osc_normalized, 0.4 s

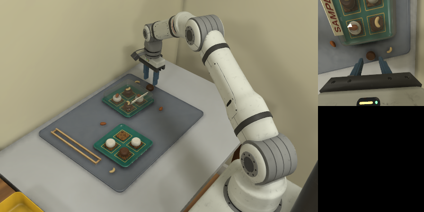R 686 -304 857, -1 1 -100, 99 -14 -1, 46. Base. Camera -71 684 1774, 44 -62 -65, -78 -63 7

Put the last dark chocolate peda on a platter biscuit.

[-0.007, 0.007, -0.060, 0.000, 0.000, 0.000, 0.16, 0.000, 0.000, 0.000]
